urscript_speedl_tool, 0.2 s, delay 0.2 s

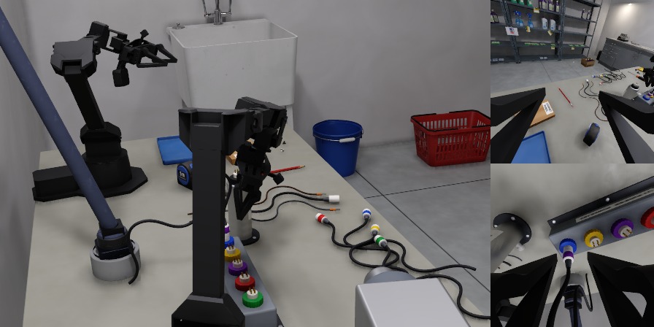R -36 563 1172, -34 94 -1, -6 -3 -100, 37. L -226 396 1753, 90 33 -29, -27 -10 -96, 66. Camera 699, -2 37 93, 100 5 0

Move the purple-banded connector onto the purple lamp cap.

speedl(in_tool([-0.026, -0.009, 0.071, 0.03, 0.04, -0.06]), a=5) # right
rq_move(120) # right
speedl(in_tool([0.000, 0.000, 0.000, 0.00, 0.00, 0.00]), a=5) # left
rq_move(0) # left
